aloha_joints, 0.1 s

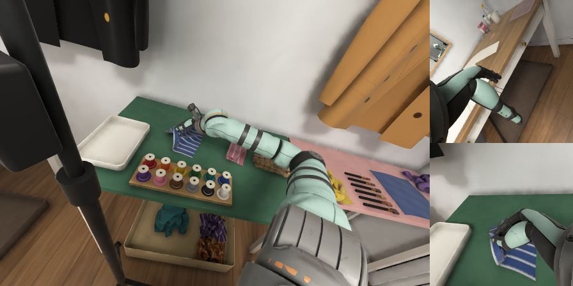R joints 3 77 13 110 61 -60 133, 559 -484 91, 63 43 -65, 39 -90 -21, 0, tips 14 31 104, 18 44 104, 5 41 105. L joints 90 63 -56 95 87 -97 90, 666 220 168, 0 0 -100, -99 -16 0, 81, tips 13 10 103, 18 -89 104, 3 -89 105. Torso joints 113. Base. Head -55 30. Camera 211 -75 500, 31 -71 -63, -78 -57 26
[1.570, 1.098, -0.969, 1.650, 1.522, -1.693, 1.570, 1.00, 0.013, 0.010, 0.103, 0.018, -0.089, 0.104, 0.003, -0.089, 0.105, 0.050, 1.343, 0.222, 1.928, 1.063, -1.048, 2.323, 0.00, 0.014, 0.031, 0.104, 0.018, 0.044, 0.104, 0.005, 0.041, 0.105, 0.113, 0.000, 0.000, 0.000, -0.961, 0.522]

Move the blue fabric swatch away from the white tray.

[1.570, 1.098, -0.969, 1.650, 1.522, -1.693, 1.571, 1.00, 0.013, 0.010, 0.103, 0.018, -0.089, 0.104, 0.003, -0.089, 0.105, -0.004, 1.315, 0.266, 1.939, 1.048, -1.010, 2.301, 0.00, 0.015, 0.047, 0.097, 0.017, 0.035, 0.100, 0.004, 0.034, 0.101, 0.113, 0.000, 0.000, 0.000, -0.961, 0.523]
